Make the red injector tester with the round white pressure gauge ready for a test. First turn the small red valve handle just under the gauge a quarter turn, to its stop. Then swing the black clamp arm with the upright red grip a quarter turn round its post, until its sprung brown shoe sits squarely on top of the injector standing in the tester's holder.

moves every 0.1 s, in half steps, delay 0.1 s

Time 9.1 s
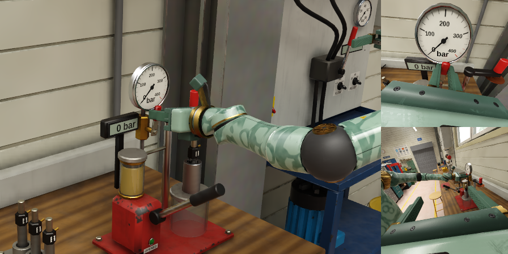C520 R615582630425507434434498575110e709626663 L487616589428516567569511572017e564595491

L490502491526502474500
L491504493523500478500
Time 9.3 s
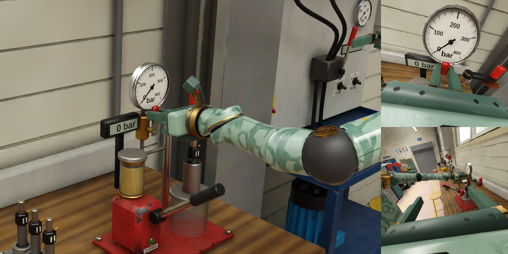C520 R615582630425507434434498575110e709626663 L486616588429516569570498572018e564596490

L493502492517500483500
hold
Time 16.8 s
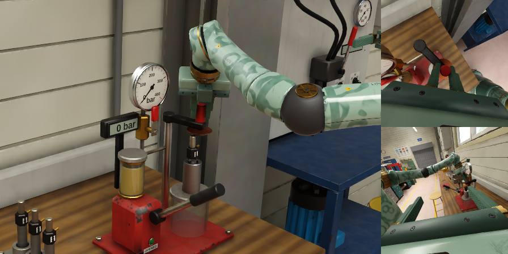C520 R616582631425507434434498575110e710626663 L513619598499589546600500502021e557587518

L464504469496508501500
R491500495
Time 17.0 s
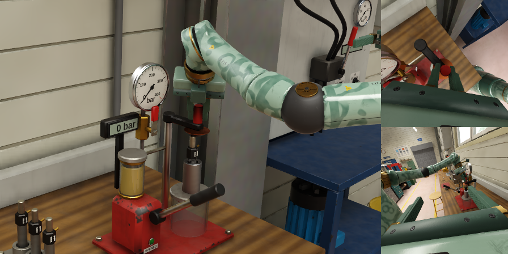C520 R616582631425507434434498575110e710626663 L511619596503589546600500493021e557586519

hold
L473504481
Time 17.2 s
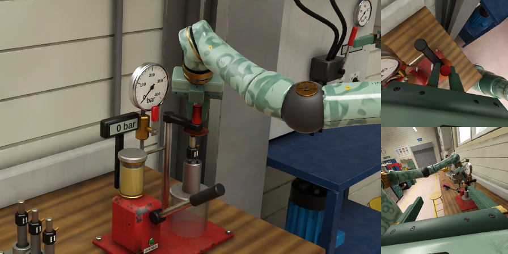C520 R616582631425507434434498575110e710626663 L511619596504589546600500492021e556586519

L472504479498494501500
L467504477498502501500
L464504474498508501500
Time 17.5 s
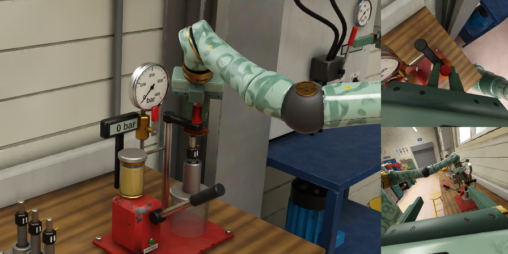C520 R616582631425507434434498575110e710626663 L511619596504589546600500492021e556586519

L465504477498506501500
hold
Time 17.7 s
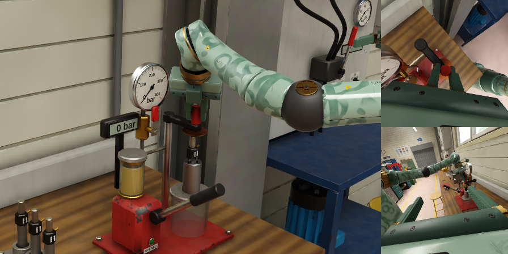C520 R616582631425507434434498575110e710626663 L510619595506589546599500487021e556586521

hold
hold
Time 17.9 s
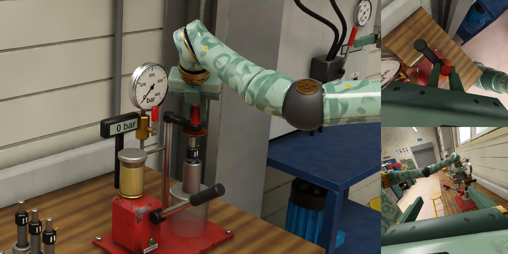C520 R617582631425507434434498575110e710626663 L510619595507589545599500485021e556586521

L468504480496494501539
hold
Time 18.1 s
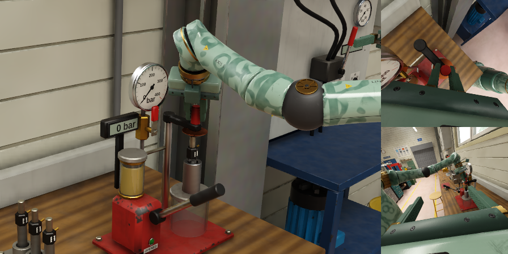C520 R616582631425507434434498575110e710626663 L510619595507589545599500485021e556586521

hold
hold
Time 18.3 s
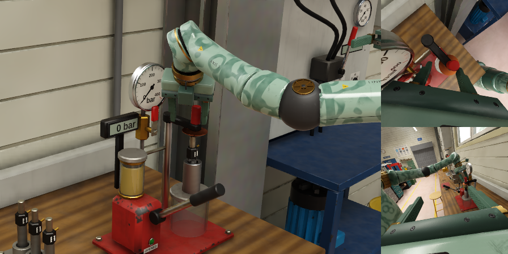C520 R614582630425507434434498575110e709626663 L506620592506590544599500487060e556585521

L508482499
L506460487
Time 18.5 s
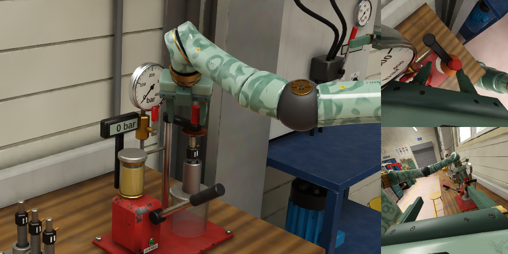C520 R614582630425507434434498575110e709626663 L506620592505590544599500488060e556585521

L502440467500500500520
L505422448
